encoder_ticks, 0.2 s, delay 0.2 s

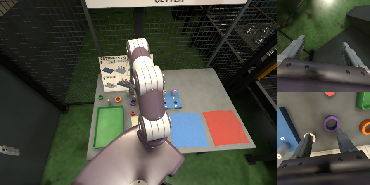R joints 30 46 33 95 -2 7 11, 359 -364 87, 0 -1 -100, 63 78 0, 66. L joints 26 37 8 96 0 38 -26, 446 378 262, 0 0 -100, 0 100 0, 94. Torso joints 894. Base. Head -43 57. Camera -6 -48 906, 39 -37 -84, -68 -73 0
2392,2568,2420,3124,2021,2125,2175,66,2346,2473,2145,3143,2048,2479,1750,94,894,0,0,2048,1558,2699

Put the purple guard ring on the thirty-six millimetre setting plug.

2342,2580,2425,3117,2056,2114,2190,66,2346,2473,2145,3144,2049,2479,1749,94,894,0,0,2048,1559,2699
